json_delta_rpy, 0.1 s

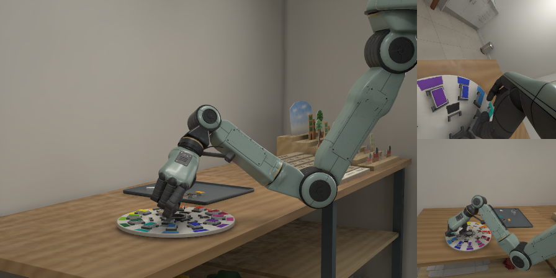R 458 467 42, 33 16 -93, -43 90 0, 17, tips 22 31 129, 23 81 131, 8 53 89, -13 48 79. Base. Camera -444 1566 364, 58 -81 -10, -82 -58 0

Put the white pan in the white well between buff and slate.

{"arm": {"position": {"x": 9.8, "y": -9.7, "z": 1.0}, "rotation": {"roll": -0.3, "pitch": 0.5, "yaw": -4.1}}}
